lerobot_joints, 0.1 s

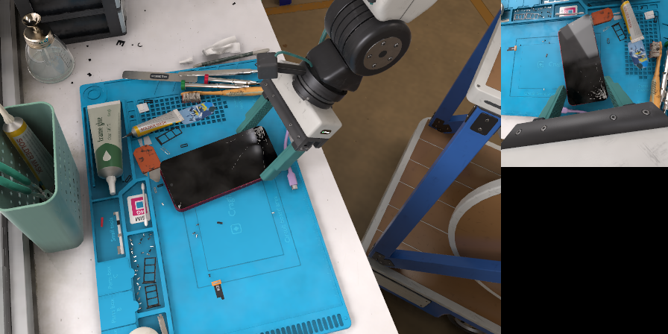R joints -57 36 122 9 -13 -7, 573 486 28, 34 46 -82, 82 -58 1, 71. Camera 425 832 620, 21 -46 -86, -87 -49 5
{"j1.pos": -57.4, "j2.pos": 36.2, "j3.pos": 121.5, "j4.pos": 8.9, "j5.pos": -12.9, "j6.pos": -6.8, "grip.pos": 64}

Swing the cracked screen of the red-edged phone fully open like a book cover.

{"j1.pos": -57.9, "j2.pos": 35.1, "j3.pos": 121.6, "j4.pos": 9.6, "j5.pos": -11.9, "j6.pos": -7.6, "grip.pos": 63}
